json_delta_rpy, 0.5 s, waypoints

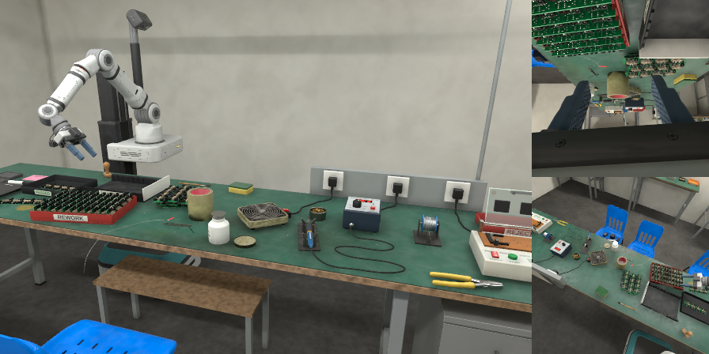R 148 -601 197, 72 -3 -69, -2 100 -6, 63. Base. Camera 1225 -1850 569, -25 92 -30, 97 26 0

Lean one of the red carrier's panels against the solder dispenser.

{"arm": {"position": {"x": -97.2, "y": -132.3, "z": -110.2}, "rotation": {"roll": -2.9, "pitch": 1.7, "yaw": 1.1}, "grip": 0.18}, "base": {"forward": -0.1, "left": 0.0, "turn_left": 0.0}}
